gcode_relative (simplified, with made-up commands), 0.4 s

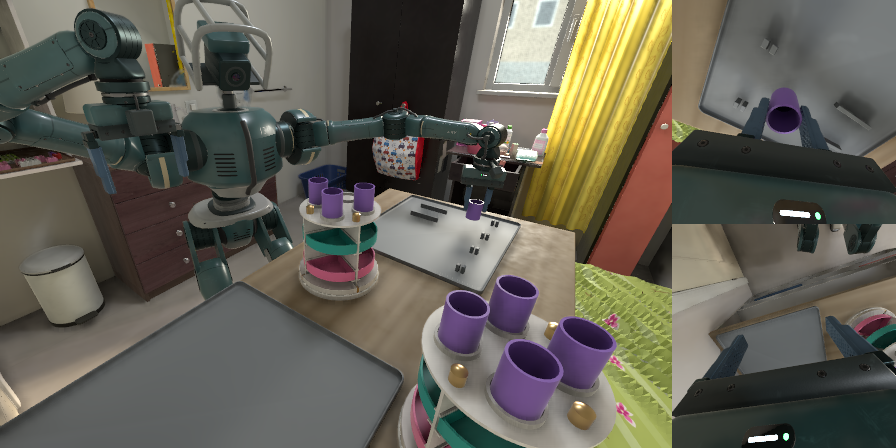R 370 -261 1068, 0 0 -100, -26 96 0, 110. L 531 545 876, 1 0 -100, -81 -58 0, 41. Base. Camera 970 -287 1240, -72 52 -46, 57 82 2

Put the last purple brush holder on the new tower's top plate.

T2 G91 G1 X-14.1 Y-77.0 Z37.4 A0.0 B0.0 C0.0 S35.0
